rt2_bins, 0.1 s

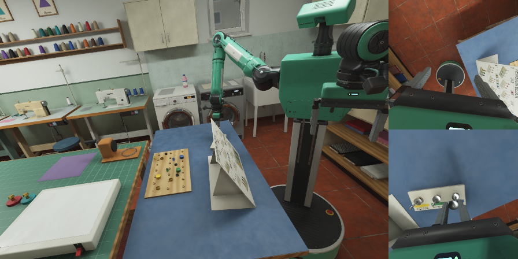R 44 -558 919, 0 0 -100, -97 -25 0, 24. L 609 51 1253, 0 0 -100, 0 -100 0, 110. Base. Camera 1142 -34 1511, -75 -50 -44, -50 86 -12

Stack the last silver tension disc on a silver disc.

0 127 128 127 128 128 128 254 128 128 128 128 128 128 0 128 128 128
